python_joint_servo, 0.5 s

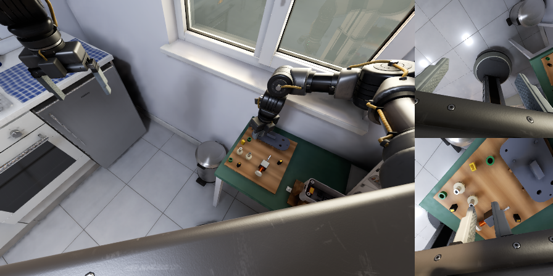R joints 77 41 -101 92 -70 -10 -57, 509 -316 160, 0 0 -100, 29 -96 0, 26. L joints 127 29 -120 100 -74 29 157, 532 253 481, 0 0 -100, 0 -100 0, 110. Torso joints 897. Base. Camera 120 -12 800, 54 -10 -84, -18 -98 0
right.servo_j([1.343, 0.710, -1.768, 1.602, -1.227, -0.179, -0.989])
right.gripper.move(0.026)
left.servo_j([2.215, 0.505, -2.091, 1.746, -1.298, 0.514, 2.735])
left.gripper.move(0.110)
torso.move(0.897)
base.move(0.000, 0.000, 0.000)

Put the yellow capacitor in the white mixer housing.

right.servo_j([1.258, 0.499, -1.832, 1.208, -1.086, -0.118, -1.301])
left.servo_j([2.217, 0.506, -2.089, 1.748, -1.299, 0.516, 2.736])
torso.move(0.896)
